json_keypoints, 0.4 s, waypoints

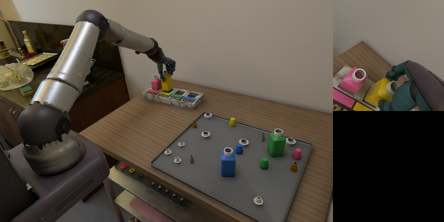R 771 206 118, 3 0 -100, 100 9 3, 39, tips 15 18 124, 24 71 126, 7 71 126, -10 43 56, -22 42 51. Base. Camera -98 -552 627, 63 57 -53, 62 -78 -11
{"arm": {"points": [767.7, 206.7, 238.2, 742.0, 203.5, 117.4, 800.4, 208.8, 119.1], "thumb": [14.8, 17.7, 124.5], "index": [23.9, 71.3, 125.6], "middle": [6.6, 71.4, 125.8], "ring": [-10.0, 43.4, 55.8], "little": [-21.6, 41.6, 51.1]}, "base": [0.0, 0.0, 0.000]}

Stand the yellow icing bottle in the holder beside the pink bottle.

{"arm": {"points": [768.5, 204.7, 233.4, 750.2, 202.2, 112.8, 793.8, 206.2, 114.1], "thumb": [17.1, 40.0, 119.7], "index": [22.8, 60.7, 123.4], "middle": [6.1, 60.2, 122.4], "ring": [-10.1, 43.7, 55.6], "little": [-21.2, 41.6, 51.1]}, "base": [0.3, 0.1, 0.000]}
